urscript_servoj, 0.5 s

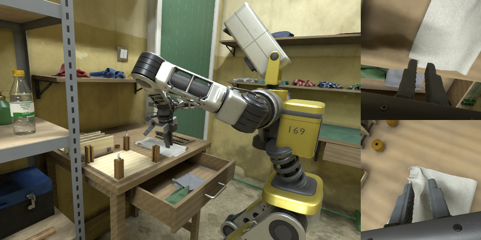R joints 85 12 -93 68 -111 49 29, 628 39 866, 51 36 -78, 57 -82 -1, 22. L joints 115 31 -127 105 -65 50 65, 431 86 862, 1 -26 -97, 12 -96 26, 14. Torso joints 333. Base. Camera -130 791 1182, 57 -79 -22, -80 -59 6
servoj([1.4750, 0.2049, -1.6181, 1.1788, -1.9370, 0.8492, 0.5029]) # right
rq_move(204) # right
servoj([2.0076, 0.5436, -2.2099, 1.8284, -1.1324, 0.8781, 1.1312]) # left
rq_move(223) # left
set_torso([0.333])
set_base([0.000, 0.000, 0.0000])

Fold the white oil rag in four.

servoj([1.5135, 0.2249, -1.6270, 1.2438, -1.9588, 0.9450, 0.6233]) # right
servoj([2.0285, 0.5320, -2.2090, 1.8102, -1.1074, 0.9111, 1.1799]) # left
set_base([0.000, 0.000, 0.0001])
